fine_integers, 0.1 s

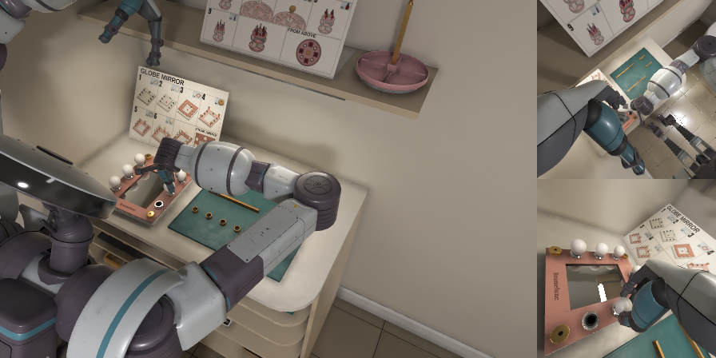R 609 166 77, 1 0 -100, 71 71 0, 28, tips 19 32 153, 34 82 155, 8 80 154. L 574 154 588, -68 0 -74, -71 27 65, 119, tips 21 14 152, 30 -130 154, 6 -130 154. Base. Camera -89 -512 1017, 65 28 -70, 42 -91 3
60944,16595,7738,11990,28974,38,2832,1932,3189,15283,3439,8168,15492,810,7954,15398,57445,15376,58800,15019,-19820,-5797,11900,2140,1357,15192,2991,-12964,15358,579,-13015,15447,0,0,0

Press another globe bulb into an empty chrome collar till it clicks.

60932,16597,7855,11863,29026,39,1531,1932,3189,15183,3539,8168,15492,710,7954,15398,57440,15380,58760,15019,-19817,-5797,11900,2141,1352,15194,2991,-12961,15359,579,-13013,15448,15,-16,-5
